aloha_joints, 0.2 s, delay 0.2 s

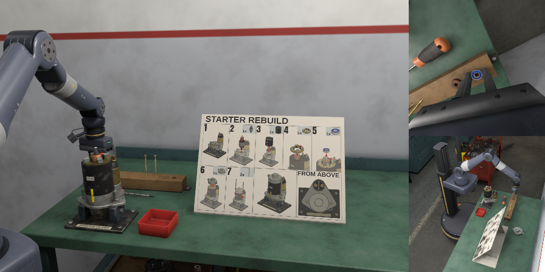R joints -13 60 60 0 60 13, 621 131 53, 0 0 -100, 1 100 0, 27. Torso joints 509. Camera -300 -674 495, 88 38 -27, 39 -92 -2
[-0.228, 1.045, 1.054, -0.001, 1.040, 0.234, 0.25, 0.509]

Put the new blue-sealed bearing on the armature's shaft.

[-0.228, 1.038, 1.052, -0.001, 1.050, 0.234, 0.01, 0.509]
